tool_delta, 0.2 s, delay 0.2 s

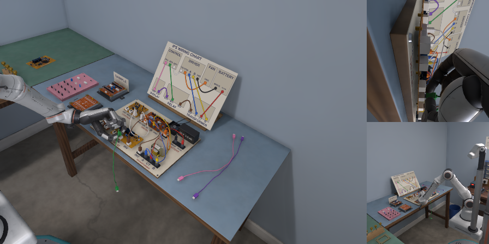R -190 863 836, 75 47 -46, 62 -29 73, 0, tips 18 54 153, 26 81 156, 9 64 89, -15 61 79, -31 60 72. Base. Camera 1719, 7 66 74, 99 -11 0

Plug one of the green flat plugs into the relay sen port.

R501499502500502500500t502504499i501494497m500500500r500500500l501500500 B500500500
